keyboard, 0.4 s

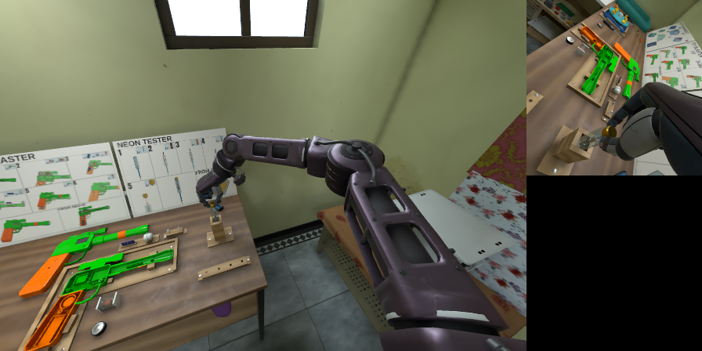R -153 388 369, 1 100 0, -98 1 -18, 5, tips 12 27 104, 13 52 106, 5 37 62, -8 33 55, -18 33 50. Base. Camera 561, 0 60 80, 100 0 0

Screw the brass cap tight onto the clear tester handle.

> e34 x5 thumb 1 8 -3 index 1 -7 -3 middle 0 0 -3 ring 0 -1 -3 little 2 0 -3
